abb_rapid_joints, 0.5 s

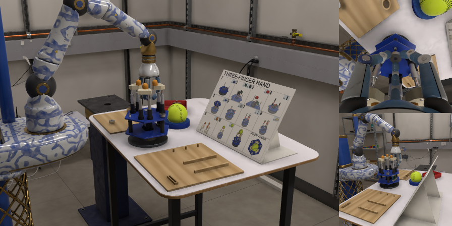R joints 3 22 3 102 -4 59 63, 499 -13 172, -4 -4 -100, 49 -87 2, 23, tips 0 -19 146, 17 10 146, -17 9 146. Torso joints 561. Base. Camera -172 -1566 650, 42 85 -31, 89 -45 -1
MoveAbsJ [2.6,21.8,2.9,101.7,-4.2,58.7,62.9], vmax, fine, tool0;
g_MoveTo 22.7;
Set_thumb [0.0,-19.2,146.2];
Set_index [17.1,9.9,146.0];
Set_middle [-16.6,9.2,146.3];
Set_torso [561.4];
Set_base [0.0,0.0,0.0];

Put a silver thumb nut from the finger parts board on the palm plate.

MoveAbsJ [2.5,24.1,2.8,103.3,-4.0,55.3,62.9], vmax, fine, tool0;
g_MoveTo 8.1;
Set_thumb [0.0,-11.4,143.1];
Set_index [7.3,4.0,141.2];
Set_middle [-5.6,3.3,141.3];
Set_base [0.1,-0.1,0.0];
